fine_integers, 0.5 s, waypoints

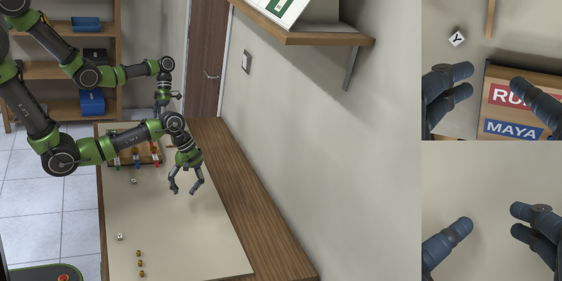R 601 -205 126, -12 -17 -98, -96 28 7, 35, tips 0 -27 146, 12 26 147, -12 25 147. L 608 342 104, -12 10 -99, 4 -99 -10, 34, tips 0 26 146, 12 -25 147, -12 -25 147. Base. Camera 320 -1244 957, 28 82 -51, 96 -27 10
60102,-20548,12633,17698,-23544,926,3524,0,-2680,14554,1152,2561,14694,-1151,2548,14656,60764,34221,10442,-30353,-673,1821,3421,0,2616,14559,1151,-2514,14682,-1152,-2516,14698,0,0,0

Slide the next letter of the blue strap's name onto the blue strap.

60034,-20585,12640,17697,-23544,925,3507,0,-2688,14550,1152,2573,14688,-1151,2560,14650,61582,39398,7779,-27675,-15086,3565,3396,0,2631,14564,1151,-2504,14687,-1152,-2507,14703,36,-6,0
